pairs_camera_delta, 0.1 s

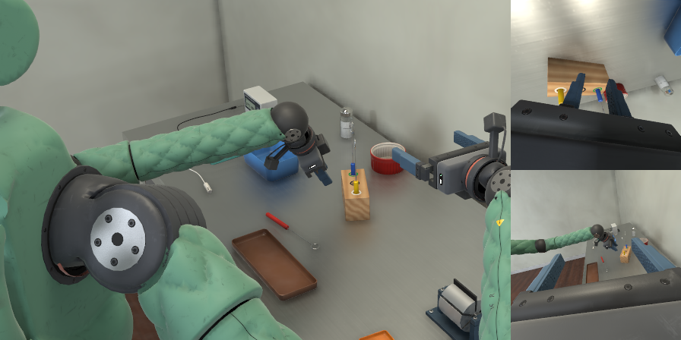R 282 -37 1377, -42 -35 83, 90 -24 35, 110. L 160 7 1977, 43 53 73, -19 -74 65, 35. Camera 1090, -8 -87 -49

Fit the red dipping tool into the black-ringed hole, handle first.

R: position x=+0 y=+0 z=+0 rotation rx=+0.0 ry=+0.1 rz=-0.1 | L: position x=-13 y=+4 z=-9 rotation rx=+4.4 ry=+0.1 rz=+8.4
